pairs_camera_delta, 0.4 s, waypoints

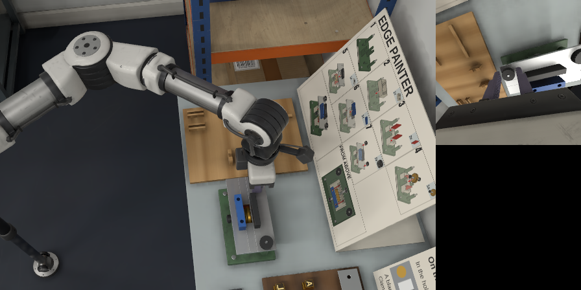R 80 71 1036, 0 49 87, 7 87 -49, 33. Base. Camera 1017, -1 -49 -87

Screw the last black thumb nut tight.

position x=-5 y=-12 z=-29 rotation rx=+0.0 ry=-0.1 rz=-0.2 | base forward=+1 left=+0 turn_left=+0.0
